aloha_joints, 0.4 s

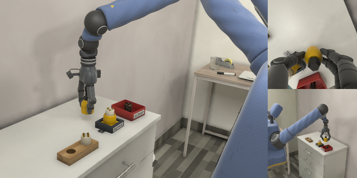R joints 127 11 -125 99 -59 31 -160, 764 24 64, 1 -1 -100, 90 -43 1, 41, tips 0 -31 176, 15 33 178, -15 33 177. Torso joints 460. Base. Camera -102 736 553, 62 -71 -34, -74 -67 7
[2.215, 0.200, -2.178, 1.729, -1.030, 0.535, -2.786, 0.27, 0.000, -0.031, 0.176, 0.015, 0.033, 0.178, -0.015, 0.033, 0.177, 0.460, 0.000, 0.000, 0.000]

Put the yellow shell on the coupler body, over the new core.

[2.303, 0.242, -2.142, 1.808, -1.061, 0.591, -2.756, 0.17, 0.000, -0.004, 0.165, 0.015, 0.010, 0.171, -0.015, 0.010, 0.171, 0.459, 0.000, 0.000, 0.000]
